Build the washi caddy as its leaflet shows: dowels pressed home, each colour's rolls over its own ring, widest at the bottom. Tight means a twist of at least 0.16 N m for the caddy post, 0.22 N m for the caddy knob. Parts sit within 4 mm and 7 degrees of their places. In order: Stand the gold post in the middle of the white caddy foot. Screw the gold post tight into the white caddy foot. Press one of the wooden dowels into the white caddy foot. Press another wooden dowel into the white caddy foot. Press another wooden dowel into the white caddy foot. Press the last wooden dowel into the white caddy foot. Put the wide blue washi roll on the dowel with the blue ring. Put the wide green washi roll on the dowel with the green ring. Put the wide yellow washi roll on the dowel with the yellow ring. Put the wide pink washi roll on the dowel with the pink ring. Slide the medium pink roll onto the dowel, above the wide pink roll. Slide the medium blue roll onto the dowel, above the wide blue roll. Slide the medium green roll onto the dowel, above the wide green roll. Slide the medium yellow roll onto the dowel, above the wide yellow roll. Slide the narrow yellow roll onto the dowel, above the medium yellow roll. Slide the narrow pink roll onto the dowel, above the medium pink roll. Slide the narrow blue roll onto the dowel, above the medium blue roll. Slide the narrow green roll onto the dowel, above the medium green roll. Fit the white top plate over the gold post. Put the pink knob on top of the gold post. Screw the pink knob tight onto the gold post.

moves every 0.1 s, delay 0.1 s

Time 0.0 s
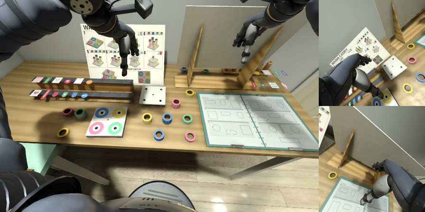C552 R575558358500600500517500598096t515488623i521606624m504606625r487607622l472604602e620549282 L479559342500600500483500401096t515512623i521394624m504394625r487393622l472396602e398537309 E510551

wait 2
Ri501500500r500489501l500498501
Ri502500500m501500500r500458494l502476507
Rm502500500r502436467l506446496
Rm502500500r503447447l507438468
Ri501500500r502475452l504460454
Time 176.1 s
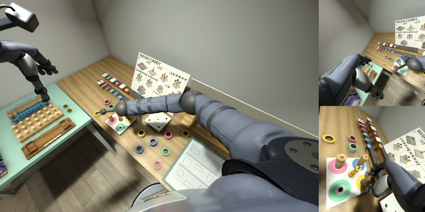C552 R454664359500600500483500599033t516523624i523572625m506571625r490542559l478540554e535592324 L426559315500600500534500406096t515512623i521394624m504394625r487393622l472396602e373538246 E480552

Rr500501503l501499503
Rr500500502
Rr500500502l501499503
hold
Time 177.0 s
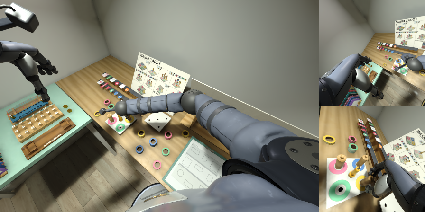C552 R453661359500600500483500598034t515523624i523571626m506571625r490541566l478539559e536591325 L426560315500600500534500406096t515512623i521394624m504394625r487393622l472396602e373538246 E480552

R505444504502485492500
R510441506503479489500e515461518
R514443507504475488500e521457517
R524445506504474490500
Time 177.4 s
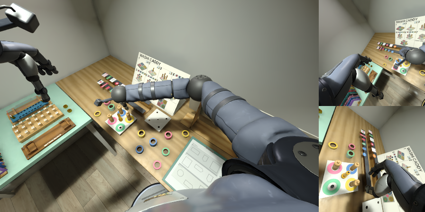C552 R456639362510599505463499593034t515523624i523571626m506571626r490540566l478539560e541578332 L426560315500600500534500406096t515512623i521394624m504394625r487393622l472396602e373538246 E480552

R533447505503475494500
R541450503502478497500
R546452501500481500500e560472498
R548455501498483501500e562475492
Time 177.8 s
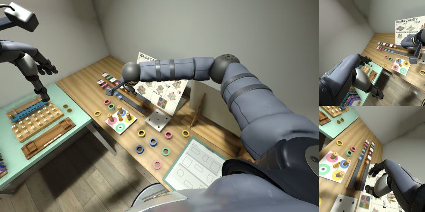C552 R470615364517597516432500573034t515523624i523571626m506571626r490540566l478539560e560562336 L426559315500600500534500406096t515512623i521394624m504394625r487393622l472396602e373538246 E480552

R549457500497484502500e561479486
R550459499495485503500e557482482
R551459500494487503500
R552460500494488503500
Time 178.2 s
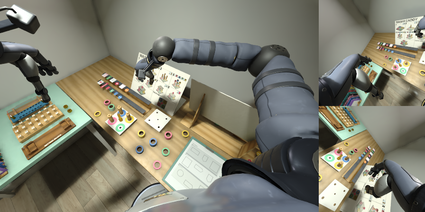C552 R494594364509598515414500552034t515523624i523571626m506571626r490540566l478539560e592551328 L426560315500600500534500406096t515512623i521394624m504394625r487393622l472396602e373538246 E480552

R553460499493489503500
R553462499492489503500
R550465499492490503500
R538473500494493502500
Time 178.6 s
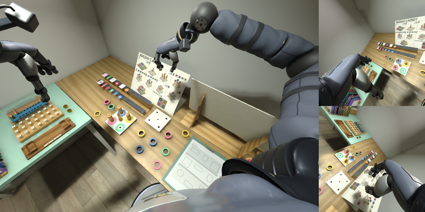C552 R516577363502600507407500536034t515523624i523571626m506571626r490540566l478539560e608549318 L426559315500600500534500406096t515512623i521394624m504394625r487393622l472396602e373538246 E480552

R526482500495496501500
R517489500496497501500
R512492500497498501500
R507496500
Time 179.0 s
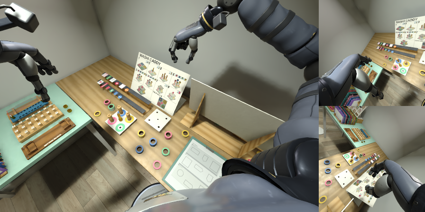C552 R526570363500600502405499530034t515523624i523571626m506571626r490540566l478539560e611548315 L426559315500600500534500406096t515512623i521394624m504394625r487393622l472396602e373538246 E480552

hold
hold
hold
hold
hold
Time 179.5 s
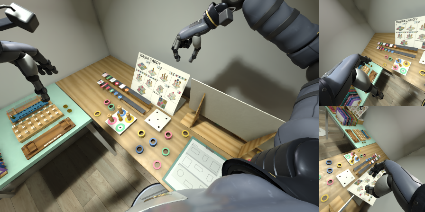C552 R528569362500600500404500530034t515523624i523571626m506571626r490540566l478539560e612548314 L426559315500600500534500406096t515512623i521394624m504394625r487393622l472396602e373538246 E480552

hold
R499500500
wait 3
R500500500 B500500497
B500500488
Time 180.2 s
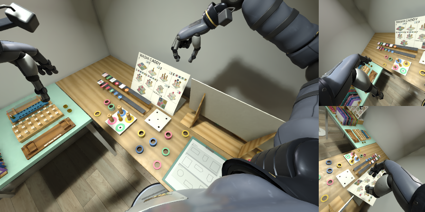C552 R528569363500600500405500530034t515523624i523571626m506571626r490540566l478539560e611548314 L426559315500600500534500406096t515512623i521394624m504394625r487393622l472396602e373538246 E480552

B500500475
R503500500 B500500462
R504500500500500500500 L503500501 B500500451
B500500441
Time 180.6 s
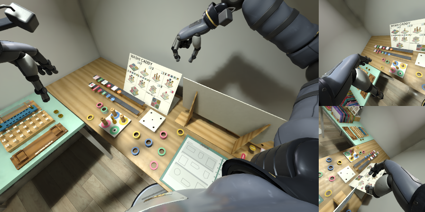C552 R528569363500600500405500530034t515523624i523571626m506571626r490540566l478539560e610548316 L426560315500600500534500406096t515512623i521394624m504394625r487393622l472396602e373538244 E480552

B500500434
R501500500 L501499500 B500500429
B500500426
B500500425
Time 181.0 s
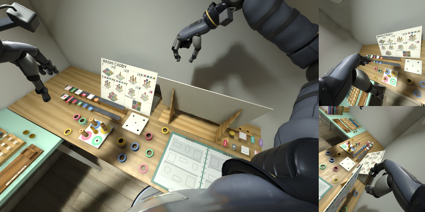C552 R528569363500600500404500530034t515523624i523571626m506571626r490540566l478539560e609548317 L427559316500600500534500406096t515512623i521394624m504394625r487393622l472396602e373538243 E480552

B500500426
B500500430
B500500436
B500500445
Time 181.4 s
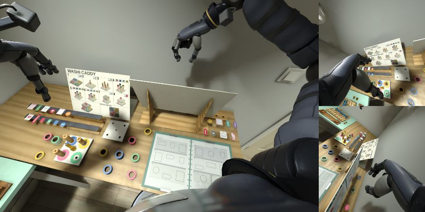C552 R528569363500600500405500530034t515523624i523571626m506571626r490540566l478539560e609548316 L426559316500600500534500406096t515512623i521394624m504394625r487393622l472396602e372538243 E480552

B500500455
R498500499 L498500499 B500500466
B500500479
R498500500 B500500492
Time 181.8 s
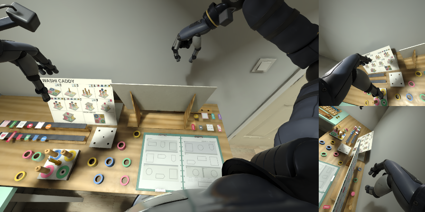C552 R528569363500600500405500530034t515523624i523571626m506571626r490540566l478539560e611548315 L426559316500600500534500406096t515512623i521394624m504394625r487393622l472396602e373538245 E480552

R497499500 L498501499
hold
L499500499
hold
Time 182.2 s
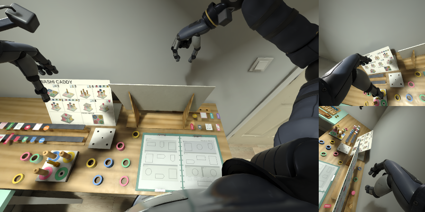C552 R528569363500600500405500530034t515523624i523571626m506571626r490540566l478539560e612548314 L426560315500600500534500406096t515512623i521394624m504394625r487393622l472396602e373538246 E480552

hold
hold
hold
hold
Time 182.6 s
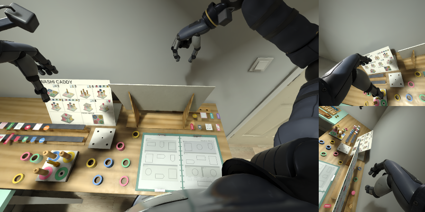C552 R528569363500600500405500530034t515523624i523571626m506571626r490540566l478539560e611548314 L426559315500600500534500406096t515512623i521394624m504394625r487393622l472396602e373538246 E480552

R504509503500497500500t500498501i500502500m500501500
R511521507500494500500
R518534512500492500500
R523544516500491500500
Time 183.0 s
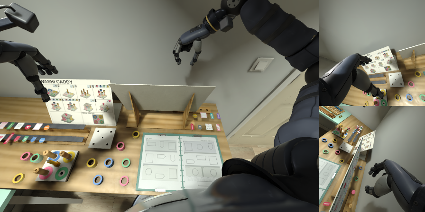C552 R531575365500600500403500524037t515521625i523572626m506572626r490540566l478539560e612550314 L426559315500600500534500406096t515512623i521394624m504394625r487393622l472396602e373538246 E480552

R525551517500491500500
R525553517500492500500
R524553516500493500500
R523553515500495500500e499511500
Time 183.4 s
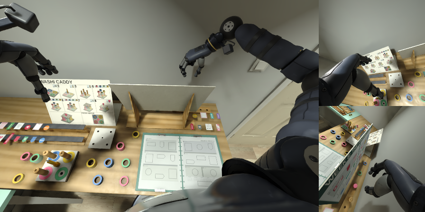C552 R543600373500600499400500510037t515521625i523573626m506572626r490540566l478539560e614558311 L426559315500600500534500406096t515512623i521394624m504394625r487393622l472396602e373538246 E480552

R523554514500497500500e498510501
R521555513500498500500
R518556512
R513557511
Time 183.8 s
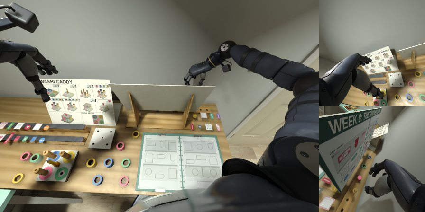C552 R551622378500600499400500506037t515521625i523573626m506572626r490540566l478539560e613562312 L426559315500600500534500406096t515512623i521394624m504394625r487393622l472396602e373538246 E480552

R508556508
R502553505
R500542502502500499500
R498530500e492510504
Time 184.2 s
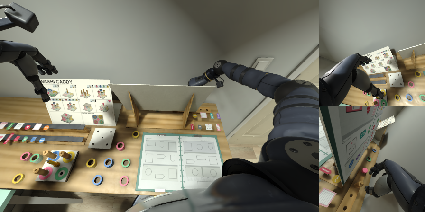C552 R554646381500600499400500506037t515521625i523573626m506572626r490540566l478539560e607572315 L426559315500600500534500406096t515512623i521394624m504394625r487393622l472396602e373538246 E480552

R499515499
hold
hold
R500500500
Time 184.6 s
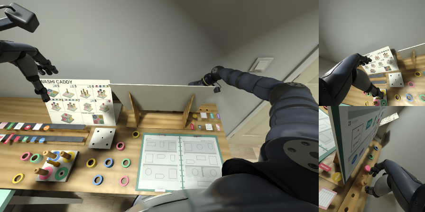C552 R554651381500600500400500506037t515521625i523573626m506572626r490540566l478539560e605575316 L426559315500600500534500406096t515512623i521394624m504394625r487393622l472396602e373538246 E480552

R500501500
R499508500500496500500
R499515500500493501500
R499522500499495501500
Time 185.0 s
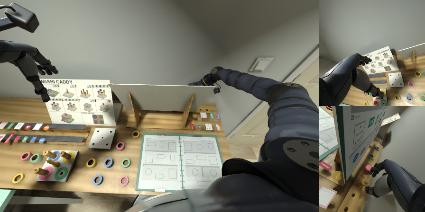C552 R553654381500600500400500502037t515521625i523573626m506572626r490540566l478539560e604576316 L426559315500600500534500406096t515512623i521394624m504394625r487393622l472396602e373538246 E480552

R500525500t500503500i500499500m500499500
R500524500t500508499i500496500m500496499l501500499
R500519500t500503500m500497500l501500500
R500510500t500508498i500496499m500496499r500500499l500500499
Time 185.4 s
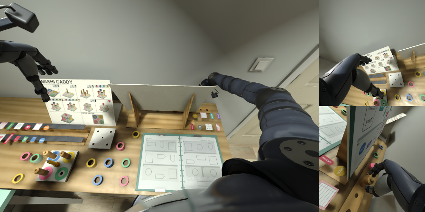C552 R553664381499600499400499500031t515525625i523571626m506570625r490540566l479539559e599582318 L426559315500600500534500406096t515512623i521394624m504394625r487393622l472396602e373538246 E480552

Rt500499500i500499500m500499500r500500501l500500501
Rm500501500
Ri500501500m500501500r500500501
Rt500498500
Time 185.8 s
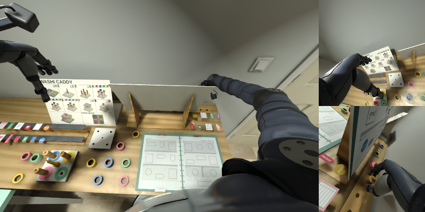C552 R553666382499600499400499500029t515525624i523569626m506569625r490540567l479539560e598583318 L426559315500600500534500406096t515512623i521394624m504394625r487393622l472396602e373538246 E480552

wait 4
Rt500505500i500496500m500496500
hold
Ri500496500m500496500
Rt500504500i500496500m500495500
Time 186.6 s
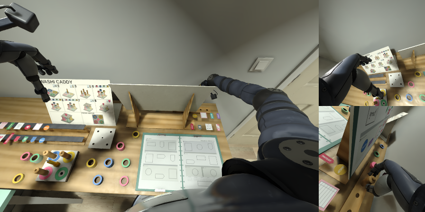C552 R553666382500600499400500500024t515528624i523566625m506566625r490540567l479539560e598583318 L426559315500600500534500406096t515512623i521394624m504394625r487393622l472396602e373538246 E480552

Rt500504500i500496500
Rt500499500i500498500m500495500
Rt501509498i500497499m500497499r500500499l500501499
Rt502520493i499492497m500493496r500500497l501500497
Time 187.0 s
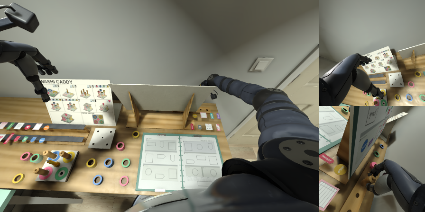C552 R553666382500600500400500500020t515528625i524564626m506563626r490540567l479539560e598583318 L426559315500600500534500406096t515512623i521394624m504394625r487393622l472396602e373538246 E480552

Rt502525491i499491496m500492495
Rt502522492i498490497r500500497l501501497
R500499499t502522493i498488497m499489496r500500497l501501497
Rr500500497
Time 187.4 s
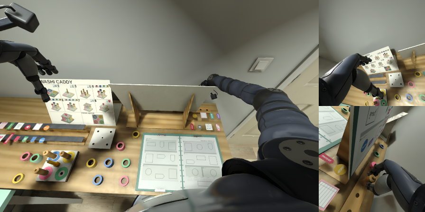C552 R553666382500600499400500500017t516532624i524564625m506563625r490540564l479539557e598583318 L426559315500600500534500406096t515512623i521394624m504394625r487393622l472396602e373538246 E480552

Rt502522492i498487496r500500497l500500498
R500500500t502523491m500489495r500500497l500500498
Rt502524491i498487495m500489495l500500498
R500493500i498486495r500501497l500501498
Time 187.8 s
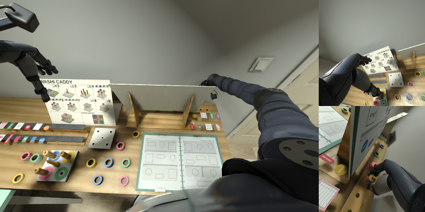C552 R553665381500600500400500500016t516532624i524563625m505562625r490540560l479540554e598583318 L426559315500600500534500406096t515512623i521394624m504394625r487393622l472396602e373538246 E480552

R500481500t502525490m500488495l500501498
R500470499
R500462498e517476496
R501455497r500501499l500501499e518474495
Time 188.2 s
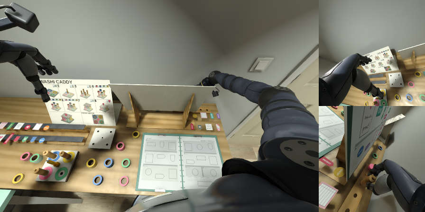C552 R553658381500600500400500500016t515532624i525563625m506562625r490541557l478541552e601579317 L426560315500600500534500406096t515512623i521394624m504394625r487393622l472396602e373538246 E480552

R501450495500500500500
R500448492
R497445491i497486495r499501499
R494443489
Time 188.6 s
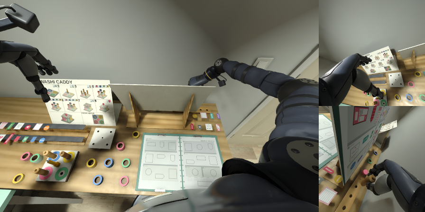C552 R553634379500600500400500500016t515532624i525563625m506562625r490542556l478542551e611567313 L426560315500600500534500406096t515512623i521394624m504394625r487393622l472396602e373538246 E480552

R490443489
R486444489499501500500e507480496
R482445489
R479447488500501500500
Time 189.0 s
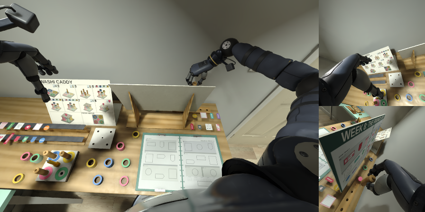C552 R549609374500600500400500501016t515532624i524563625m506562625r490542556l478542551e615558311 L426559315500600500534500406096t515512623i521394624m504394625r487393622l472396602e373538246 E480552

R476448487500502500500
R476448487499505500500
R475448488499507500500
R475450488500510500500
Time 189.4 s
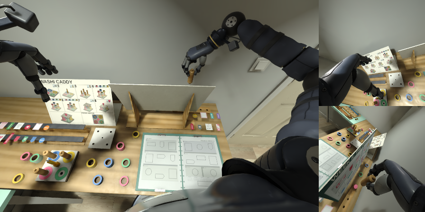C552 R540589369500600500400500505016t515532624i524563625m506562625r490542556l478542551e614555312 L426559315500600500534500406096t515512623i521394624m504394625r487393622l472396602e373538246 E480552

R476453488500513500500
R481461490500514500500e495484504
R488473493500512500500
R493485496500508501500
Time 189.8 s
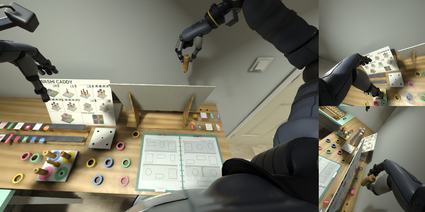C552 R530569364500600500403500522016t515532624i524563625m506562625r490542556l478542551e611548315 L426559315500600500534500406096t515512623i521394624m504394625r487393622l472396602e373538246 E480552

hold
R500499500
hold
hold
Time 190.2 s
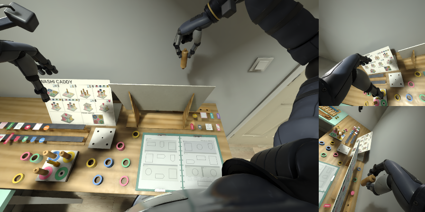C552 R528565363500600500404500529016t515532624i524563625m506562625r490542556l478542551e611547315 L426559315500600500534500406096t515512623i521394624m504394625r487393622l472396602e373538246 E480552

B500500503
B500500512
B500500525
R498500500 L498500499 B500500538
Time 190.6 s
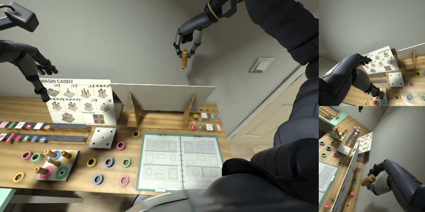C552 R528565363499600500404499529016t515532624i524563625m506562625r490542556l478542551e609547316 L426559315500600500534500406096t515512623i521394624m504394625r487393622l472396602e372538245 E480552

B500500549
B500500559
R498500499500500499500 B500500566
B500500571
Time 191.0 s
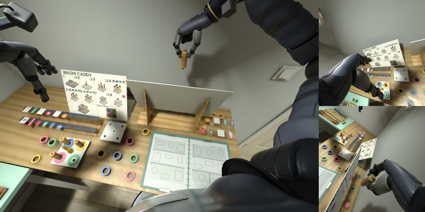C552 R528565363500600500404500529016t515532624i524563625m506562625r490542556l478542551e608547318 L426559315500600500534500406096t515512623i521394624m504394625r487393622l472396602e372538242 E480552

L500500499 B500500574
R500499500 B500500575
B500500573
B500500569
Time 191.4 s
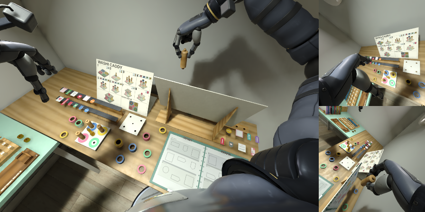C552 R528565363500600500404500529016t515532624i524563625m506562625r490542556l478542551e607547318 L426559315500600500534500406096t515512623i521394624m504394625r487393622l472396602e372538242 E480552

B500500563
Rt503525491i497485495r500501500 B500500555
R502500499 B500500544
B500500532
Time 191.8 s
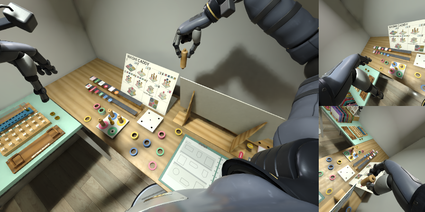C552 R528565363500600500404500529016t515532624i524563625m506562625r490543556l478542551e609547317 L426559315500600500534500406096t515512623i521394624m504394625r487393622l472396602e373538244 E480552

R502500500 B500500520
R502500500 L502499501
R503500500
L502500501
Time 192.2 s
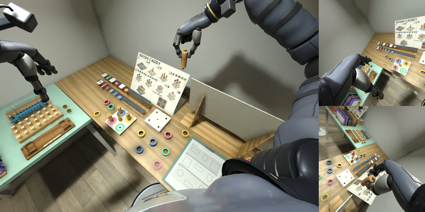C552 R528565363500600500404500529016t515531624i524563625m506562625r490543556l478542551e611547315 L426559315500600500534500406096t515512623i521394624m504394625r487393622l472396602e373538246 E480552

hold
hold
L499500499
hold
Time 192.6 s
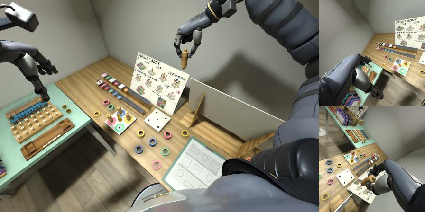C552 R528565363500600500404500529016t515531624i524563625m506562625r490543556l478542551e610547315 L426559315500600500534500406096t515512623i521394624m504394625r487393622l472396602e373538246 E480552

hold
hold
R492504498500501500500
R480509496
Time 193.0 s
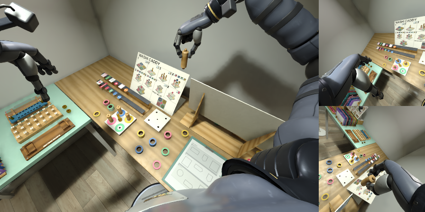C552 R528565363500600500404500529016t515531624i524563625m506562625r490543556l478542551e610547315 L426559315500600500534500406096t515512623i521394624m504394625r487393622l472396602e373538246 E480552

R466516494500502500500
R455522493500504500500
R448526491500505500500
R446528490500504500500e472504520
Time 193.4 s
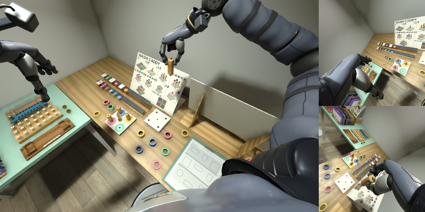C552 R509575360501600500406501535016t515531624i524563625m506562625r490543556l478542551e602549322 L426559315500600500534500406096t515512623i521394624m504394625r487393622l472396602e373538246 E480552

R446530490500504501500e468503520
R447531490500504501500
R448533489500504500500
R449535489501504500500
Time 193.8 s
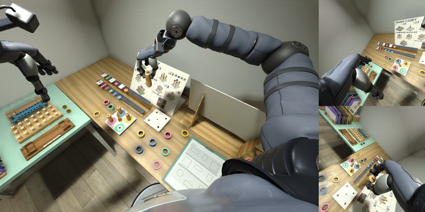C552 R488587356500600499408501539016t515531624i524563625m506562625r490543556l478542551e590550329 L426560315500600500534500406096t515512623i521394624m504394625r487393622l472396602e373538246 E480552

R450536489501504501500
R452537489500504501500e457514511
R454540489500504500500
R455542490501504500500
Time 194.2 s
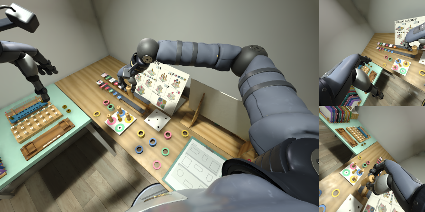C552 R467603351500600499410501544016t515531624i524563625m506562625r490543556l478542551e572556335 L426560315500600500534500406096t515512623i521394624m504394625r487393622l472396602e373538246 E480552

R457544490501503501500
R461547489501502501500
R466550489501502500500e464525495
R471550491501502500500
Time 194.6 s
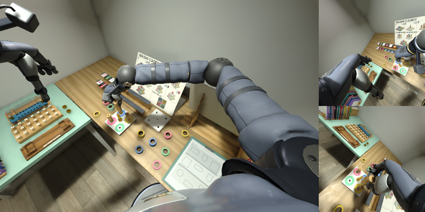C552 R447625345500600499412501548016t515531624i524563625m506562625r490543556l478542551e549569335 L426559315500600500534500406096t515512623i521394624m504394625r487393622l472396602e373538246 E480552

R480542494
R490532496
R497518499
hold
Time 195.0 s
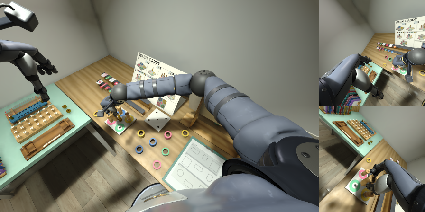C552 R441639343500600500413500549016t515531624i524563625m506562625r490543556l478542551e542576333 L426559315500600500534500406096t515512623i521394624m504394625r487393622l472396602e373538246 E480552

hold
R501500500500501500500
R500500500
hold
